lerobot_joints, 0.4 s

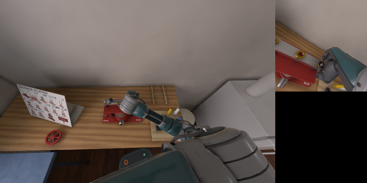R joints 10 23 -40 125 -12 -99 63, 435 -84 249, 5 1 -100, 92 -39 5, 10, tips 17 28 108, 18 63 108, 6 45 64, -10 43 57, -22 41 52. Torso joints 899. Base. Camera 119 -27 839, 53 -18 -83, -33 -94 0
{"j1.pos": 9.9, "j2.pos": 22.6, "j3.pos": -40.2, "j4.pos": 124.8, "j5.pos": -12.0, "j6.pos": -99.0, "j7.pos": 63.4, "grip.pos": 11, "thumb_x.pos": 17.5, "thumb_y.pos": 28.3, "thumb_z.pos": 107.6, "index_x.pos": 17.9, "index_y.pos": 62.6, "index_z.pos": 107.9, "middle_x.pos": 6.4, "middle_y.pos": 44.8, "middle_z.pos": 64.2, "ring_x.pos": -9.7, "ring_y.pos": 42.7, "ring_z.pos": 57.3, "little_x.pos": -21.6, "little_y.pos": 40.9, "little_z.pos": 52.5, "t1.pos": 899.5, "forward.pos": 0.0, "left.pos": 0.0, "turn_left.pos": 0.0}

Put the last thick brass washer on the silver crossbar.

{"j1.pos": 9.9, "j2.pos": 22.8, "j3.pos": -40.2, "j4.pos": 124.8, "j5.pos": -11.5, "j6.pos": -98.6, "j7.pos": 63.2, "grip.pos": 8, "thumb_x.pos": 17.6, "thumb_y.pos": 29.2, "thumb_z.pos": 107.6, "index_x.pos": 17.9, "index_y.pos": 61.6, "index_z.pos": 107.9, "middle_x.pos": 6.4, "middle_y.pos": 44.3, "middle_z.pos": 64.9, "ring_x.pos": -9.8, "ring_y.pos": 42.9, "ring_z.pos": 56.9, "little_x.pos": -21.0, "little_y.pos": 40.5, "little_z.pos": 52.9, "t1.pos": 899.5, "forward.pos": -0.1, "left.pos": 0.1, "turn_left.pos": 0.0}
